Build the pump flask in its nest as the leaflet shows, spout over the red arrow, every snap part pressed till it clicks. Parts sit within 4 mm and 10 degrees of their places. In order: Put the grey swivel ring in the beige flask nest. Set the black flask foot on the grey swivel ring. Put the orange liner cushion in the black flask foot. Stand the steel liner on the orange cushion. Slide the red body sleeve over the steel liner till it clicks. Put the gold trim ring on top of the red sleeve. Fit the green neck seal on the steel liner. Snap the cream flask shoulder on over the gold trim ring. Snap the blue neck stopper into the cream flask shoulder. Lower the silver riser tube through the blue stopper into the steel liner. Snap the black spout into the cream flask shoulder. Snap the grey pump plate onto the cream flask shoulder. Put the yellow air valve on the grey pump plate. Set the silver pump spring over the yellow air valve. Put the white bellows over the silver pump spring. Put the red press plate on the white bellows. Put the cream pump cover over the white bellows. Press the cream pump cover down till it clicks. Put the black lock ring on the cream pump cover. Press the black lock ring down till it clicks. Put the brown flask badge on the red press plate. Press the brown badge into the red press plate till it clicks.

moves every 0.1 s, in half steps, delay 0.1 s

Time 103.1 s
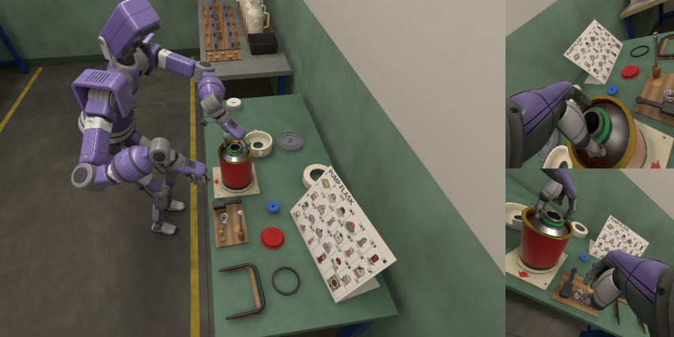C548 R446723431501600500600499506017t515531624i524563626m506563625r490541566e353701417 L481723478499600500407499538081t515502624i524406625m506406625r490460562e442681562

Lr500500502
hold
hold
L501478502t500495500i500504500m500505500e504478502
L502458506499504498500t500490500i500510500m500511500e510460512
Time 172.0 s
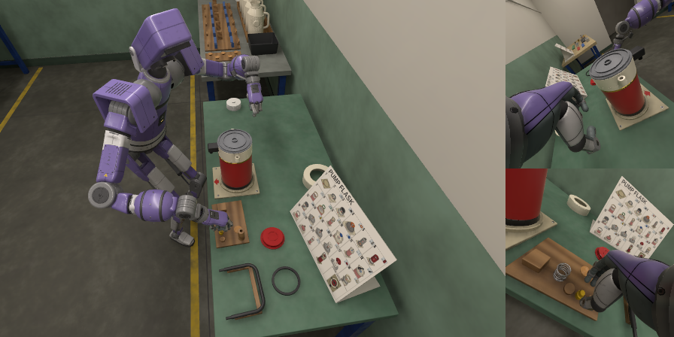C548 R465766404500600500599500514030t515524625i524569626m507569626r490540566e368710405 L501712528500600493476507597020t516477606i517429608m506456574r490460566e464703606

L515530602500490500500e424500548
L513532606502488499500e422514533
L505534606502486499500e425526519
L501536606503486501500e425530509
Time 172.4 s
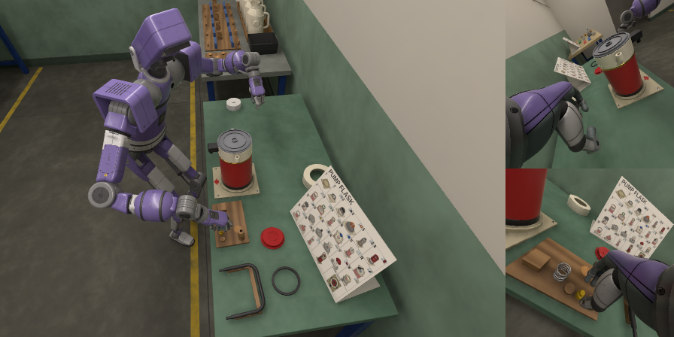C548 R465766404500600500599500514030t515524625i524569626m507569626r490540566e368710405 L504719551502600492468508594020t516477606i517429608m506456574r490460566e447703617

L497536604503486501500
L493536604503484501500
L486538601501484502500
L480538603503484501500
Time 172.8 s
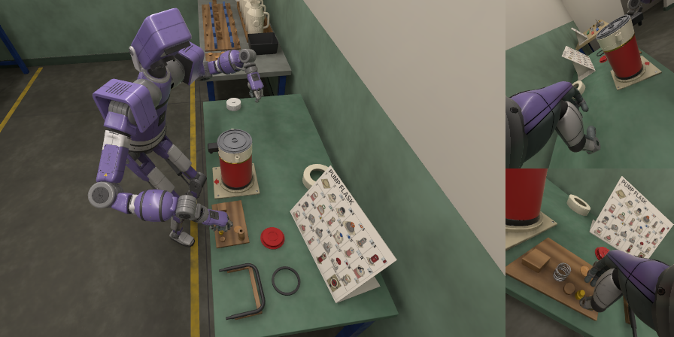C548 R465766404500600500599500514030t515524625i524569626m507569626r490540566e369709405 L502726574503600493457508590020t516477606i517429608m506456574r490460566e431709618

L474538602504482502500
L471538599504480502500
L465538598504480502500
L458538595504480502500
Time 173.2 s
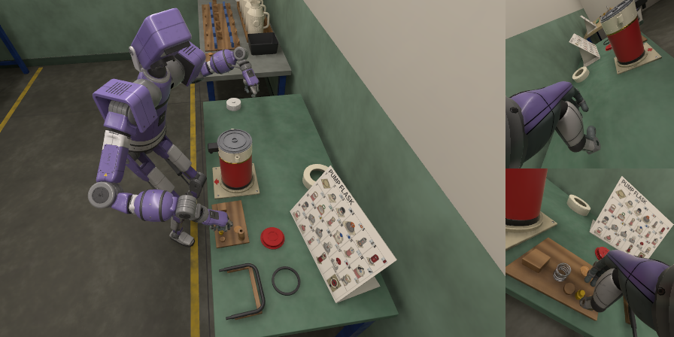C548 R465766404500600500599500514030t515524625i524569626m507569626r490540566e369709405 L496734596504600495446506584020t516477606i517429608m506456574r490460566e418713617

L455538593502478503500
L448538590502478503500
L443538589504476502500
L438536585505476504500
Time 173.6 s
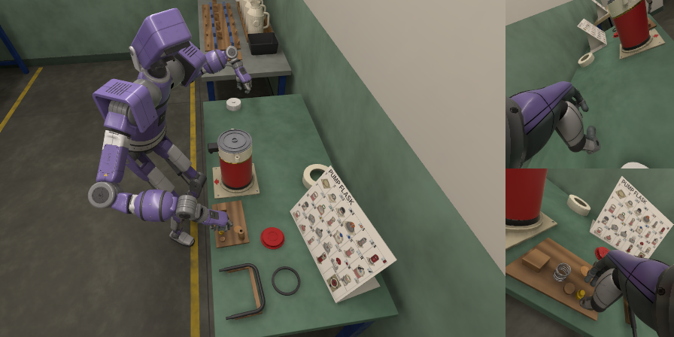C548 R465766404500600500599500514030t515524625i524569626m507569626r490540566e369709405 L485742617503600497433504574020t516477606i517429608m506456574r490460566e406714614

L438532577505478504500
L444528564504480502500
L457520544504484502500
L476510522
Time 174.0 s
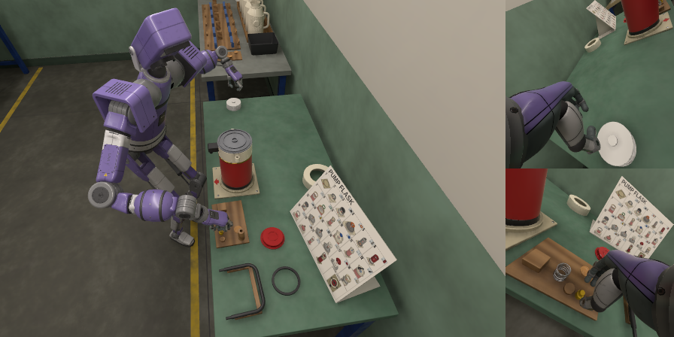C548 R465766404500600500599500514030t515524625i524569626m507569626r490540566e369709405 L472748632501600499422502562020t516477606i517429608m506456574r490460566e396714611

L492504505501498502500
hold
hold
R503516501
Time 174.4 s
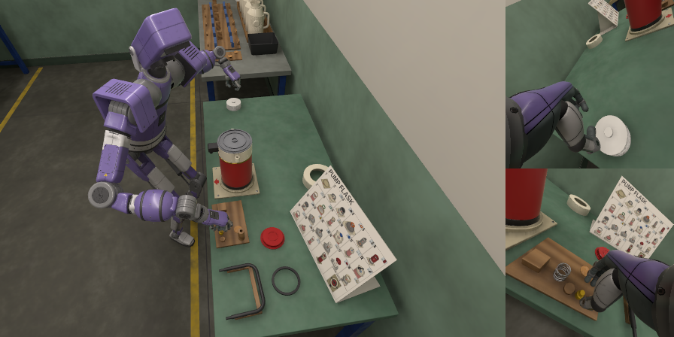C548 R465766404500600500599500514030t515524625i524569626m507569626r490540566e369709405 L470749634501600500420500560020t516477606i517429608m506456574r490460566e394714610

R503532501
R503538501
R502534499
R500522500
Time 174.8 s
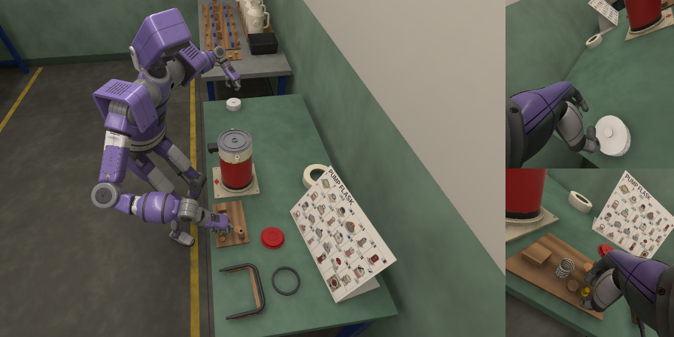C548 R466772404500600500599500514030t515524625i524569626m507569626r490540566e370712406 L470749634500600500420500560020t516477606i517429608m506456574r490460566e394714610

hold
hold
Rt500506500i500495500m500497500
Rt500508500i500493500m500494500
Rt500507500i500493500
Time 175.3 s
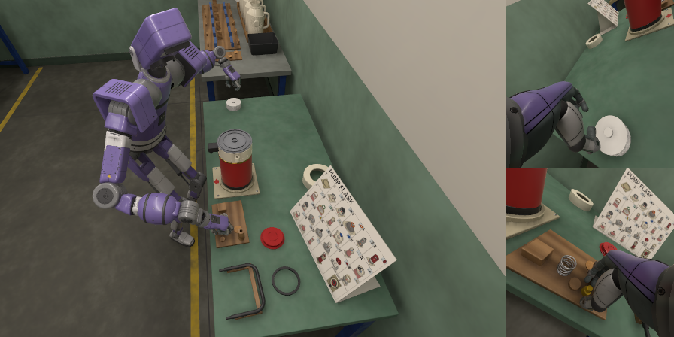C548 R466774404500600500599500514028t515526625i524568626m507568626r490540566e370713407 L470749634500600500420500560020t516477606i517429608m506456574r490460566e394714611

Rt500506500i500493500m500494500
Rt500506500i500493500m500494500
Rt500506499m500494499
Rt500501499i500498499
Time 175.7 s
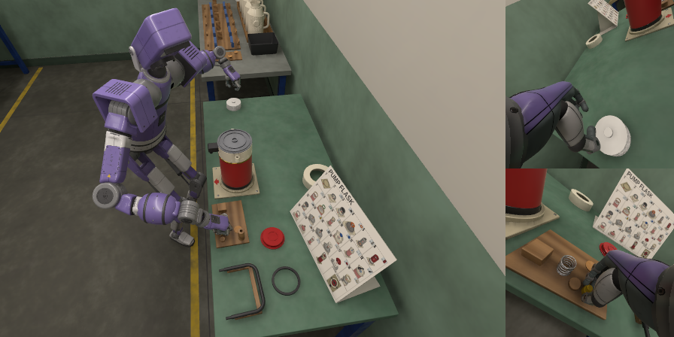C548 R466774404500600500599500514012t515533625i524560627m507561626r490540566e370713407 L470749634500600500420500560020t516477606i517429608m506456574r490460566e394714610

R500502500t501507498i499494498m499498499
Rt502512496i499493497m499496498r500500497
Rt502515496i499493498
Rt502514496r500500497
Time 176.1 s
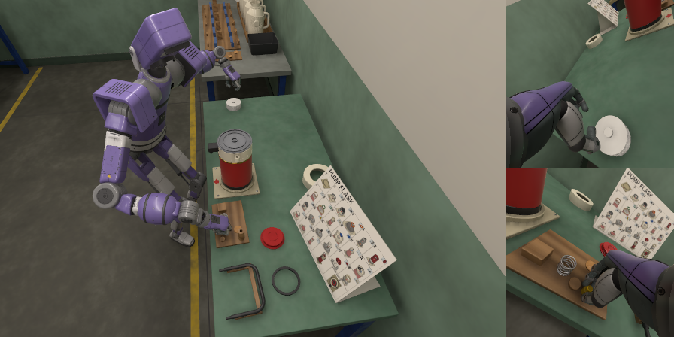C548 R466774404500600500599500514010t514533625i524558626m506559625r490540565e370713407 L470749634500600500420500560020t516477606i517429608m506456574r490460566e394714610

Rt502513496m500496498r500500497
Ri498492497
R500498500r500500497
R501480502
